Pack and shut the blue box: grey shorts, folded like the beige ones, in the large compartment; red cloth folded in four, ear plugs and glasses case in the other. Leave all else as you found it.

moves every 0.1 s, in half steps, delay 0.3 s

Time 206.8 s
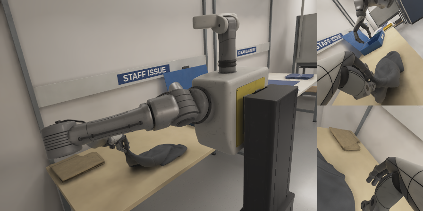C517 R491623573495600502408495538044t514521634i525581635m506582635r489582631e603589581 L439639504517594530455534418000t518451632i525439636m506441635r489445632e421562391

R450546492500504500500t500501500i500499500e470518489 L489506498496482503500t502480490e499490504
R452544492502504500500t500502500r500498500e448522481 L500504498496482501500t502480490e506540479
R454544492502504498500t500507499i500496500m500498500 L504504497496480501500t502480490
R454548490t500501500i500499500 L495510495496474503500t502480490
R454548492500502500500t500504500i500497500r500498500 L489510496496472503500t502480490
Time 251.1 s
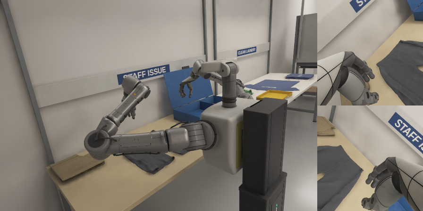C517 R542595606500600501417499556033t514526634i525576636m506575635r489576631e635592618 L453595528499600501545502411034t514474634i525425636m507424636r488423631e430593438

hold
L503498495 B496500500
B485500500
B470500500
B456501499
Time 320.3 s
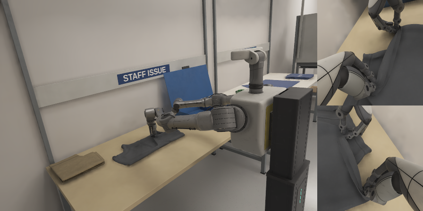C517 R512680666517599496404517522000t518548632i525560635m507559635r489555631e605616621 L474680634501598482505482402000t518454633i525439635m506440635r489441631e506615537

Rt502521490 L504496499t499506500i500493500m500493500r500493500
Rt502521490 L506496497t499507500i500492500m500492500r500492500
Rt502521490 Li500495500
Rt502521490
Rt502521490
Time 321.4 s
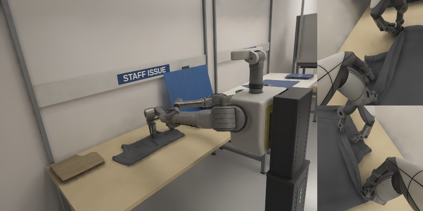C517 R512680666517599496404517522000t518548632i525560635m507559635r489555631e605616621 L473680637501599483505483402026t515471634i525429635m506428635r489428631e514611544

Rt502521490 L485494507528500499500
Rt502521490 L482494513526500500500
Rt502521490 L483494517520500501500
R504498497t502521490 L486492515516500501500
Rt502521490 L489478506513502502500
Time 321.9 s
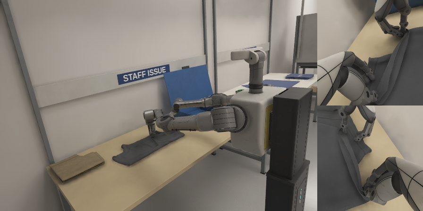C517 R511680666517599496404517522000t518548632i525560635m507559635r489555631e605616621 L471680639500600497505497400026t515471634i525429635m506428635r489428631e505618534

Rt502521490 L489452496506504501500
Rt502521490 L490430488502504500500t500501500i500499500m500499500r500499500
Rt502521490 L492424479500506500500
Rt502521490 L497428468500506500500t500502500i500497500m500498500r500497500
Rt502521490 L504432453498506500500r500498500
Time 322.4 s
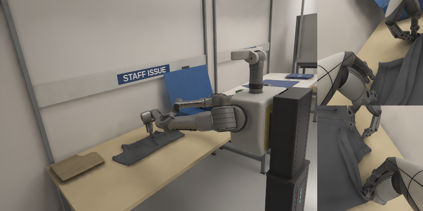C517 R511680666517599496404517522000t518548632i525560635m507559635r489555631e605616621 L466676644500600510504510401026t515471634i525429635m506428635r489428631e505616535

Rt502521490 L512436437496506499500t500502500i500497500m500498500r500498500
Rt502521490 L519440422496508499500t500502500m500498500r500498500
Rt502521490 L528440414496508499500t500503500i500498500m500498500r500498500
Rt502521490 L531444409496508499500t499503500i500498500m500498500r500497500
Rt502521490 L533448409495508497500i500498500m500498500
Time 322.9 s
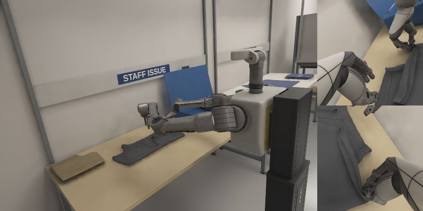C517 R511680666517599496404517522000t518548632i525560635m507559635r489555631e605616621 L465657635499600509499509400031t515473634i525426635m506426635r489425631e491615521

Rt502521490 L534454413493506497500t500502500i500498500m500497500r500498500
Rt502521490 L537456421493506497500t500502500i500498500r500498500
Rt502521490 L537460423493506497500i500498500
Rt502521490 L539462422494506499500t500502500i500498500m500499500r500498500
Rt502521490 L541464422494506499500m500499500
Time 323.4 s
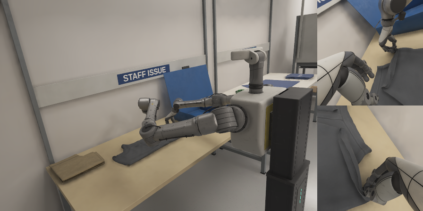C517 R511680666517598496404517522000t518548632i525560635m507559635r489555631e604616621 L472644614499600507493507401037t514476634i525423635m507423635r489422631e479615498

Rt502521490 L544466423496506499500t500502500i500499500m500498500
Rt502521490 L548472423493506497500i500499500m500499500
Rt502521490 L546474425m500499500r500499500
Rt502521490 L538482439494504499500
Rt502521490 L527486459496504499500
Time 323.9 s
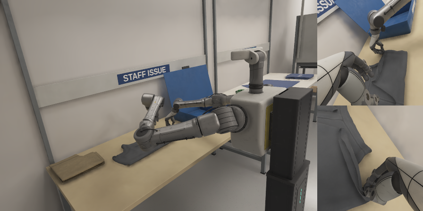C517 R511680666517599496404517522000t518548632i525560635m507559635r489555631e604616621 L483634591499600503488503401043t514478634i525420635m507420635r489419631e474613482

Rt502521490 L517494479
Rt502521490
Rt502521490
Rt502521490
Rt502521490
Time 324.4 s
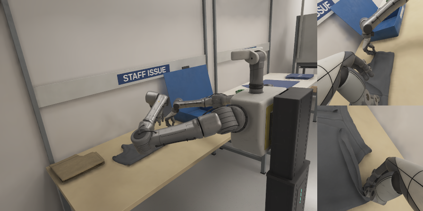C517 R511680665517599496404517522000t518548632i525560635m507559635r489555631e604616621 L491629578499600501485501401044t514479634i525419635m507419635r489418631e472610472

Rt502521490
Rt502521490 L503498504
Rt502521490
Rt502521490
Rt502521490
Rt502521490 L502496500
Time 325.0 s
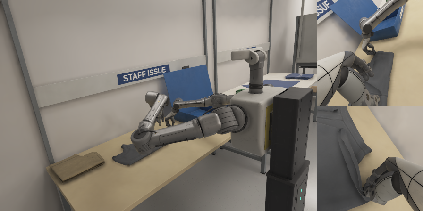C517 R511680665517599496404517522000t518548632i525560635m507559635r489555631e604616621 L491630578500600500485500401044t514479634i525419635m507419635r489418631e472610472

Rt502521490
Rt502521490
Rt502521490
Rt502521490
Rt502521490
R506498499t502521490
R510498498t502521490 B501501501
R514498500t502521490 B502502502
R518498501t502521490 B503503502
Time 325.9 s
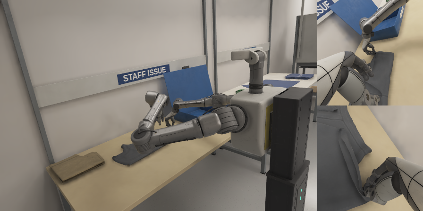C517 R511680666517599496404517522000t518548632i525560635m507559635r489555631e604616621 L491629579500600500485500401044t514479634i525419635m507419635r489418631e472610473

R523498502500502500500t502521490 B505505503
R529496503t502521490 B506506504
R531498503500502500500t502521490 B506506505
R538498506500502500500t502521490 B507507505
R543498505500502500500t502521490 B508509506
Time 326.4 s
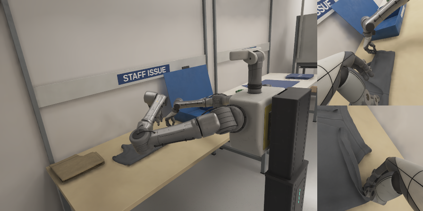C517 R512680665517599496404517522000t518548632i525560635m507559635r489555631e606617623 L488629578500600500485500401044t514479634i525419635m507419635r489418631e470610472

R544498507500502500500t502521490 B509509506
R546498506498502500500t502521490 B510510507
R550498510498504500500t502521490 B510511508
R552500509t502521490 B511511508
R554498507500502498500t502521490 B511511508
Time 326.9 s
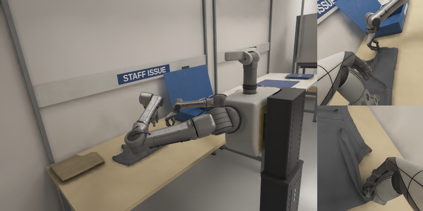C517 R512680666517599497404517522000t518548632i525560635m507559635r489555631e609619628 L480629575500600500487500401044t514479634i525419635m507419635r489418631e465610469

R556498509500504498500t502521490e545496515 B511512508
R557498511500504500500t502521490 B512512508
R556496509500504500500t502521490 B512512509
R556500509t502521490 B512512509
R556498509498504500500t502521490 B512512508
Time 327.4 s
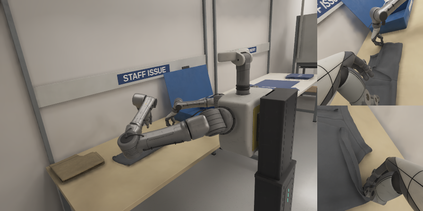C517 R512680665517598496404517522000t518548632i525560635m507559635r489555631e611620633 L471629572500600500490500400044t514479634i525419635m507419635r489418631e457610465

R557498511t502521490 B512512508
R554498509t502521490 B511512509
R552498507500502498500t502521490 B511512508
R550498508500504498500t502521490 B511511508
R546498508500504500500t502521490 B510510507
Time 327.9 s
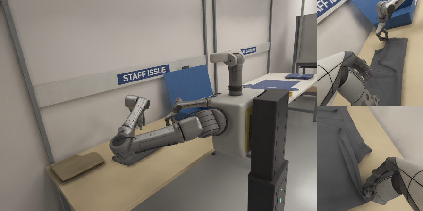C517 R512680666516599496404517522000t518548632i525560635m507559635r489555631e612620636 L458629567500600500494500400044t514479634i525419635m507419635r489418631e449610460

R544498509t502521490 B509509507
R542498507500502500500t502521490 B508509506
R538498506t502521490 L504498497 B508508506
R533498502498502500500t502521490 B507507505
R527498503498502500500t502521490 B506506504
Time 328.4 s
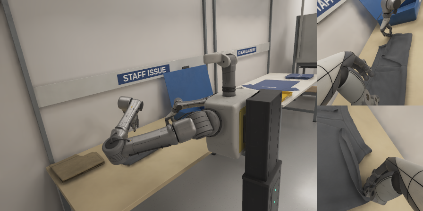C517 R511680666517599497404517521000t518548632i525560635m507559635r489555631e612619638 L448629562500600500496500400044t514479634i525419635m507419635r489418631e442610455

R523500504t502521490 B505505503
R519498503500502500500t502521490 B504504503
R514498500t502521490 B503503502
R510498498t502521490
Rt502521490
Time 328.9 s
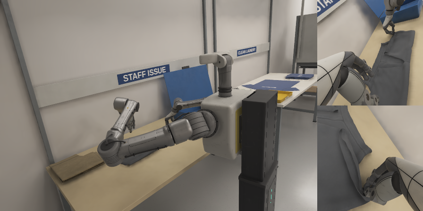C517 R511680665517599496404517521000t518548632i525560635m507559635r489555631e612618638 L442629560500600500498500400044t514479634i525419635m507419635r489418631e437610452

Rt502521490
Rt502521490
Rt502521490
Rt502521490
Rt502521490
